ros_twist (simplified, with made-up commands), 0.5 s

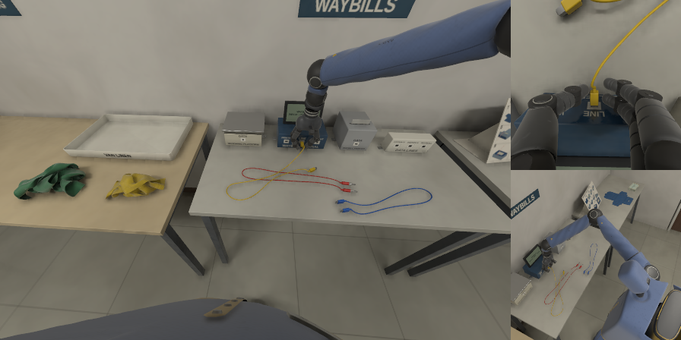R 881 -57 58, 8 2 -100, -13 99 0, 23, tips 0 -23 177, 15 22 178, -15 22 178. Base. Camera 135 15 637, 66 15 -73, 22 -97 0

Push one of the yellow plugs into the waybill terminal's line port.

twist: {linear: {x: 0.001, y: -0.001, z: 0.000}, angular: {x: 0.00, y: 0.00, z: 0.00}}
gripper: {position: 0.013}
thumb: {thumb_x: 0.000, thumb_y: 0.010, thumb_z: -0.001}
index: {index_x: 0.000, index_y: -0.009, index_z: 0.000}
middle: {middle_x: 0.000, middle_y: -0.009, middle_z: 0.000}
cmd_vel: {linear: {x: -0.001, y: 0.000}, angular: {z: -0.001}}
